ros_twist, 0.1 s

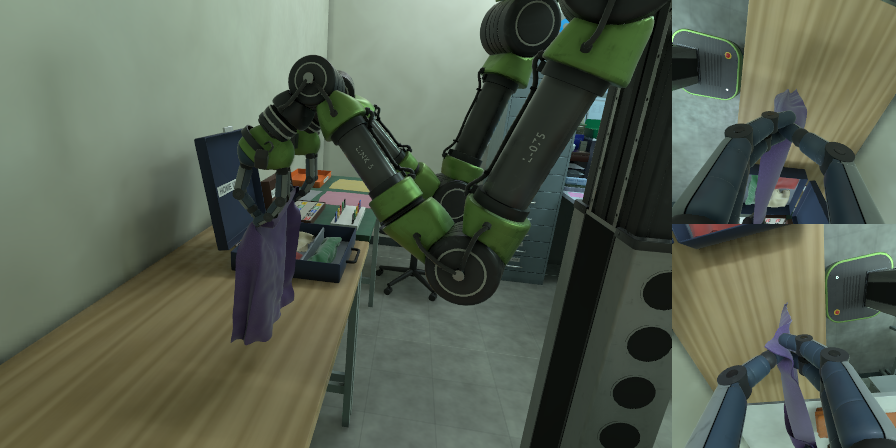R 519 -111 1129, 6 4 -100, -99 10 -5, 0, tips 0 -4 146, 12 3 146, -12 5 147. L 518 116 1140, 8 0 -100, 99 13 8, 0, tips 0 2 142, 12 4 144, -12 -3 146. Base. Camera 291 768 1356, 14 -94 -31, -99 -16 5

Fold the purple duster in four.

right_twist: {linear: {x: -0.004, y: 0.000, z: 0.013}, angular: {x: -0.02, y: 0.02, z: 0.00}}
right_gripper: {position: 0.000}
right_thumb: {thumb_x: 0.000, thumb_y: 0.000, thumb_z: 0.000}
right_index: {index_x: 0.000, index_y: 0.000, index_z: 0.000}
right_middle: {middle_x: 0.000, middle_y: 0.000, middle_z: 0.000}
left_twist: {linear: {x: -0.004, y: 0.004, z: -0.004}, angular: {x: 0.01, y: -0.01, z: -0.06}}
left_gripper: {position: 0.000}
left_thumb: {thumb_x: 0.000, thumb_y: 0.000, thumb_z: 0.000}
left_index: {index_x: 0.000, index_y: 0.000, index_z: 0.000}
left_middle: {middle_x: 0.000, middle_y: 0.000, middle_z: 0.000}
cmd_vel: {linear: {x: 0.000, y: 0.000}, angular: {z: 0.00}}
